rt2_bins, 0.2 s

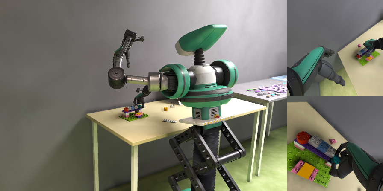R 620 46 801, 0 -1 -100, 99 13 0, 17, tips 17 24 106, 19 67 108, 6 45 62, -10 43 56, -22 42 51. L 488 263 1164, 0 0 -100, -100 0 0, 96, tips 15 12 123, 21 -106 124, 4 -106 125, -13 -107 122, -28 -104 102. Base. Camera -1095 1210 1428, 79 -56 -25, -57 -82 2

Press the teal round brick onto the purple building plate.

0 128 128 133 128 128 128 201 128 126 128 128 129 128 128 128 128 128 128 128 128 128 128 128 128 128 128 128 128 0 128 128 128 128 128 128 128 128 128 128 128 128 128 128 128 128 128 128
